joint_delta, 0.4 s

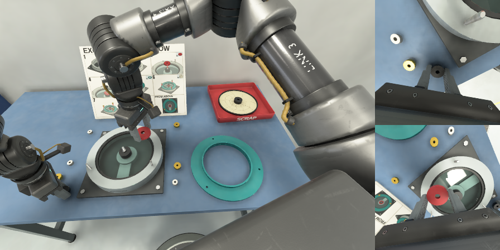R joints 116 2 -110 97 -68 23 -40, 489 -22 122, 0 -1 -100, -71 71 -1, 50. L joints 107 37 -121 123 -66 1 105, 440 262 16, 0 0 -100, -92 -40 0, 30. Torso joints 653. Base. Camera 123 -30 527, 62 -26 -74, -39 -92 0

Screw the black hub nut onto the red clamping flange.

R486395490400518520397491 L500500500499500500499470
